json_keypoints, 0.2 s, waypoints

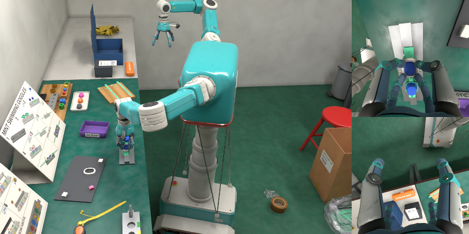R 345 -420 255, -1 0 -100, 69 72 -1, 126, tips 0 -73 123, 72 0 123, 0 72 123, -72 0 123. L 346 364 44, 0 1 -100, 52 85 1, 29, tips 0 21 123, 22 0 123, 0 -21 123, -22 0 123. Base. Camera -75 1558 1043, 13 -82 -55, -98 -19 4
{"right": {"points": [346.3, -419.7, 375.0, 294.3, -472.1, 255.5, 395.9, -367.0, 254.5], "thumb": [0.0, -72.6, 123.2], "index": [72.4, 0.0, 123.3], "middle": [0.0, 72.4, 123.3], "ring": [-72.4, 0.0, 123.3]}, "left": {"points": [346.1, 363.4, 164.3, 358.8, 385.2, 44.4, 333.0, 343.3, 44.2], "thumb": [0.0, 21.3, 123.1], "index": [22.0, 0.0, 123.2], "middle": [0.0, -21.4, 122.9], "ring": [-21.6, 0.0, 122.8]}, "base": [0.0, 0.0, 0.000]}

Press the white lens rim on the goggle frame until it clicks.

{"right": {"points": [346.5, -419.6, 374.9, 294.4, -472.0, 255.4, 395.9, -366.9, 254.4]}, "left": {"points": [345.6, 364.0, 156.2, 358.2, 385.7, 36.3, 332.6, 344.0, 36.0], "thumb": [0.0, 21.1, 123.1], "index": [22.0, 0.0, 123.1], "middle": [0.0, -21.1, 122.8], "ring": [-21.8, 0.0, 122.9]}, "base": [0.1, 0.0, 0.000]}
